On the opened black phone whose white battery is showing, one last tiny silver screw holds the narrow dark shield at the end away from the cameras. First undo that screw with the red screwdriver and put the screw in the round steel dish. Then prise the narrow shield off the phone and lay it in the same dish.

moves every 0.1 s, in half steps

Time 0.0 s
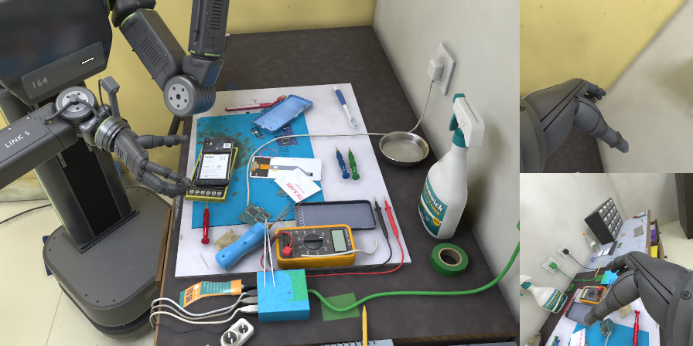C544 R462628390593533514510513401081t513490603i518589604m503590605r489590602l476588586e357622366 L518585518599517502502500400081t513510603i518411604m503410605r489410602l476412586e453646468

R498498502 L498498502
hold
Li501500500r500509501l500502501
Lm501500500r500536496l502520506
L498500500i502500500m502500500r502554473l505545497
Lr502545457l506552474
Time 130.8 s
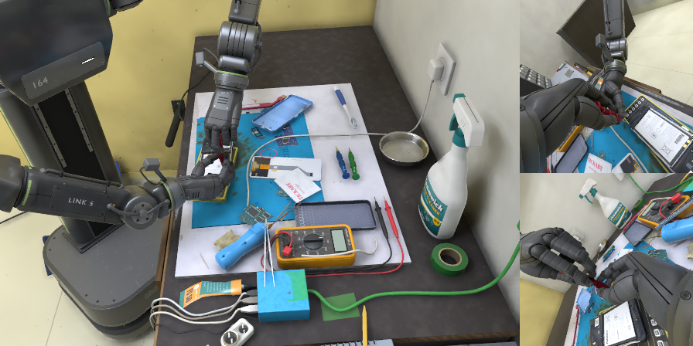C544 R473655421531500595592524470006t512530604i522548606m505551604r491536547l482535543e379607372 L473646422496600503531498595007t513472605i521453606m505451606r492467555l482467550e489585514

Lt500490497i499504498m500503498l501500499
Lt501483494i498505497m500505497r500500498l501500498
Rt504517493i496489496 Lt502480493i498508497m500507497
Lt502482493m499508496r500500497l501500498
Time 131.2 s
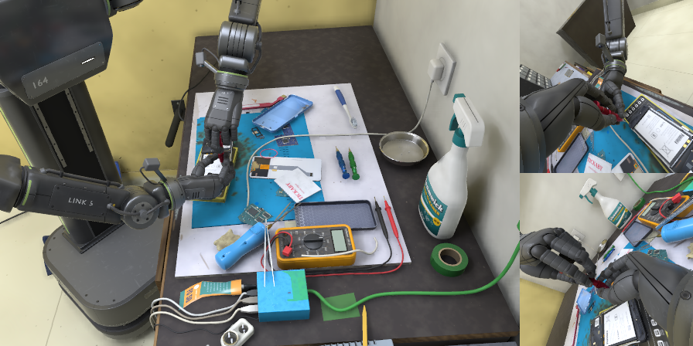C544 R473655421531500595592524470007t512530604i521548606m505551604r491536547l482535543e379607372 L473646422496600503531498595005t513470604i521454605m506451605r492467554l482467549e489585514

Li497509497l501500498
Lm499509496r500500498
Lt502484494i498507497r500500498l500500498
hold
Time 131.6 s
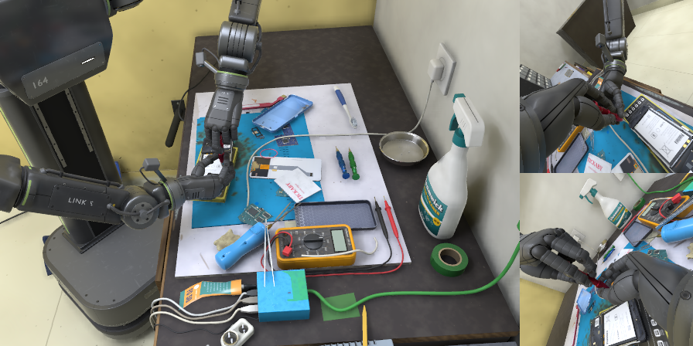C544 R473655421531499595592524470007t512531604i520549606m505551604r491536547l482535543e379607372 L473646422496600503531498595003t512469604i520456605m504450606r492467551l483467547e489585514

Lr500500498l500500498
hold
Li498505498r500499498l500500498
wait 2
Rt502508497i499494498m500497498
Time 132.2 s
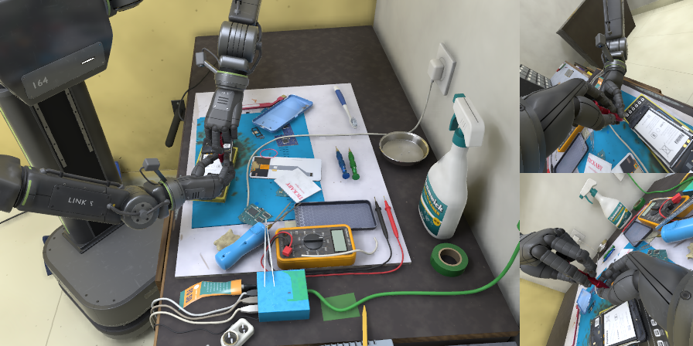C544 R473655421531499595592524470007t512531604i520549606m505551604r491536547l482535543e379607372 L473646422496600503531498595003t512468604i520456605m504450606r492466549l482467544e489585514

Rt499500500i500499500m500499500 Lt503485494m500510495r500499499l500499499
Rt500499500i500501500m500501500
Rt500499500i500502500m500502500
Rt500499500i499502500m500503500
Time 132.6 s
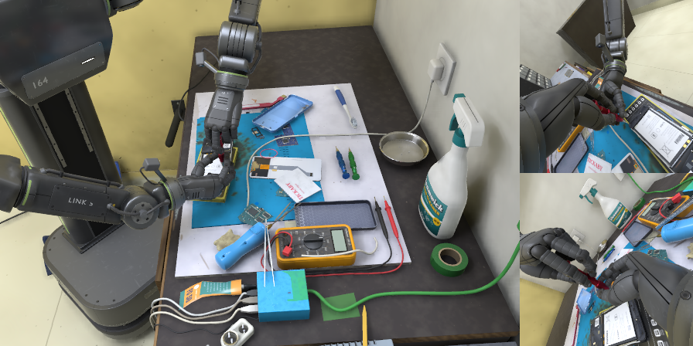C544 R473655421531500595592524470010t512528604i520550606m505552604r491536547l482535543e379607372 L473646422496600503531498595002t513468604i520456605m504450606r492465548l482466543e489585514

Rt500498500i499503500m500503500 Li498506497r499499499l500499500
Rt501491500i499510499m500509500r500500502l500499503
Rt501489500i500512499m500510501r500499503
Rt501490500i501509499r500497504l500498505
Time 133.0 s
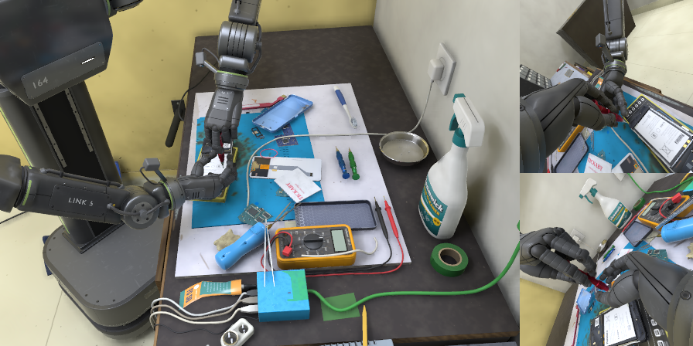C544 R473655421531500595592524470025t512522604i519559606m506560604r491536549l482534545e379607372 L473646422496600503531498595002t513468604i520456605m504450606r491464547l482465543e489585514

Rm500502501r500499505
Rl500500502
Rr500500503l501500501
R498500498r500500502l501500501
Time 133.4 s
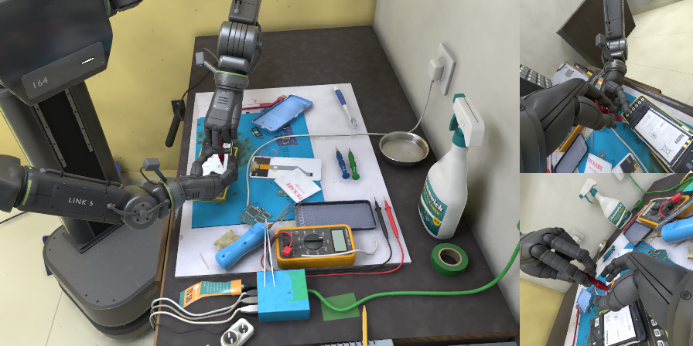C544 R473655421531500595592524470034t513516604i520563605m505562605r491534554l482533548e379607372 L473646422496600503531498595002t513468604i520456605m504450606r491464547l482465543e489585514

R497500492
R493502483r500500501l500500501e491510496
R489502474l500500501
R485504464
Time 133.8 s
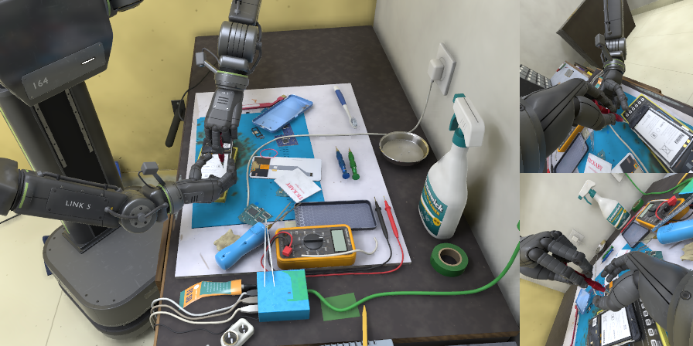C544 R472656418531500595592524470034t513516604i520563605m505562605r491534555l482533549e378608371 L473646422496600503531498595002t513468604i520456605m504450606r491464547l482465543e489586514

R484500456
R484500456e484500493
R485498464e484504493
R489498474e487506494
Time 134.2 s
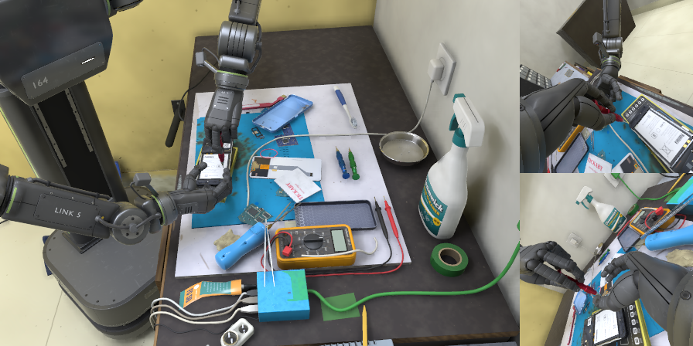C544 R470656412531500595592524470034t513516604i520563605m505562605r491534555l482533550e376608370 L473646422496600503531498595002t513468604i520456605m504450606r491464547l482465543e489585514

Lt501486495m501511495
hold
R498498498 L498498502
hold
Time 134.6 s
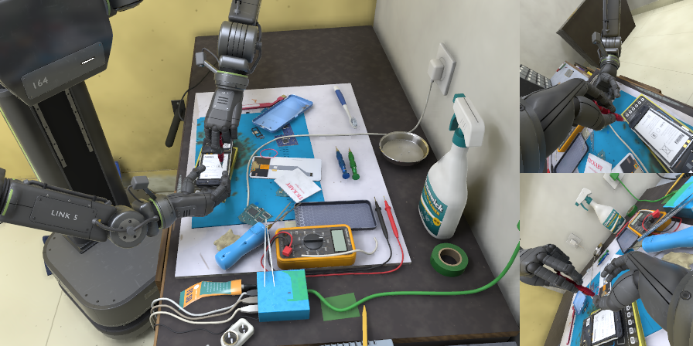C544 R469656410531500595592524470034t513516604i520563605m505562605r491534555l482533550e374608370 L473646422496600503531498595003t512468604i520456605m505450606r491464547l482465543e489585514

hold
Rt504502501i500503500m500501500
Rt523512499i501517499m500510502r500499506l500500501
Rt540530489i501535494m500527502r499506527l500499511
Rt541547474i502548481m499554489r495539545l494518534
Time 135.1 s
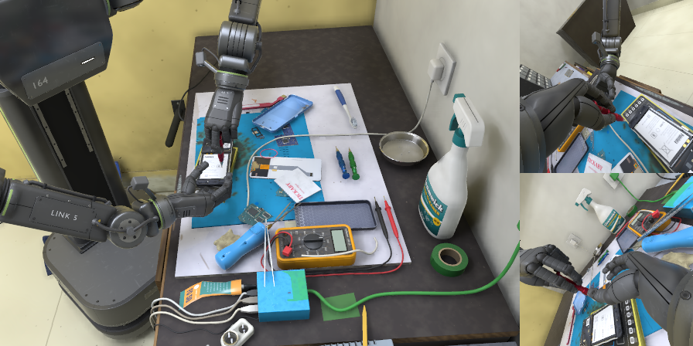C544 R469656410531500595592524470037t534526604i521579605m506573608r491532563l482532552e374608369 L473646422496600503531498595003t512468604i520456605m505450606r491464547l482465543e489585514

Rt520555463m498553481r494577529l485554532
Rt498546466i500521485m498535482r495578504l484566513
Rt488528479i500508493l488554490
Rt494509493i499500500m500502498l496520490
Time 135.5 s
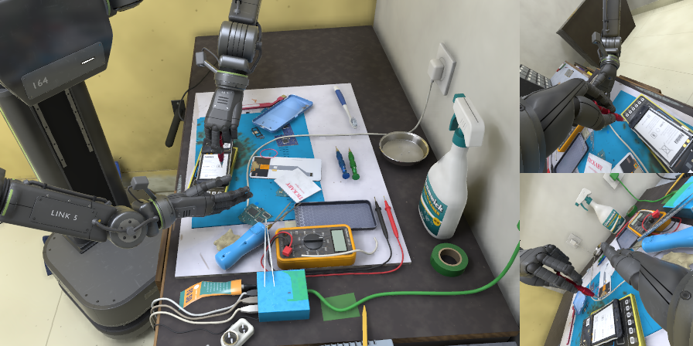C544 R469656410531500595592524470027t557580566i522615587m504624591r486608594l468587584e374608370 L473646422496600503531498595003t512468604i520456605m505450606r491464547l482465543e489585514

Rt496496504i495481514m499482511r500497502l499506495
Rt494483510i492453522m499443513r502465514l502484509
Rt485472511i494435517m501418487r505428498l509453508 Lt503485494i498505498
Rt476464503i497444506m502433465r506427468l514436484
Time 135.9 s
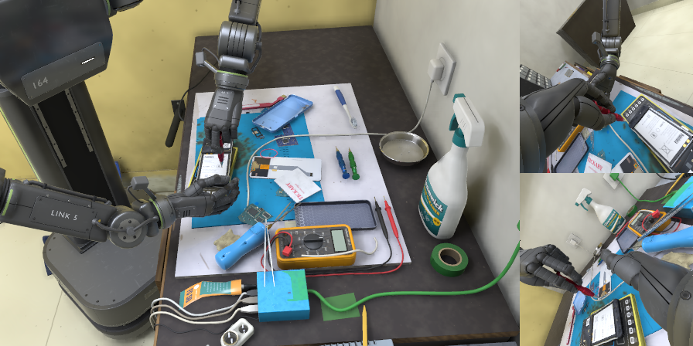C544 R469656410531500595592524470000t544571573i514576607m502570603r488580601l469581586e374608369 L473646422496600503531498595003t512468604i520456605m505450606r491464547l482465543e489585514

Rt475467496i500465498m503466463r504453458l512451466
Rt482477494i500484497
Rt491489497i500495499m500498494l504497486
Rt496497497i501496499m500500495r500500495l501500495
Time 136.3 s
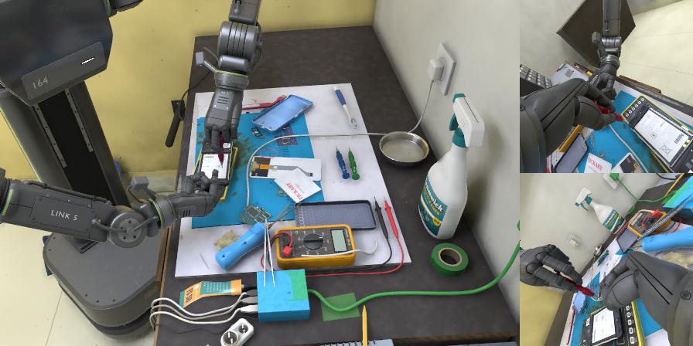C544 R469656410531500595592524470000t520539569i514542605m505536566r492533559l481532553e374608369 L473646422496600503531498595003t513468604i520456605m505450606r491464547l482465543e489585514

R500498500497498496500t498499498i500498499r500500496 L497498505496502499500
R504498499492496491500t499499499 L496498509487504498500
R509496496485494484500t499499499l500500499 L494500513484510499500
R517496495476490478500t499500500 L492500514484522501500
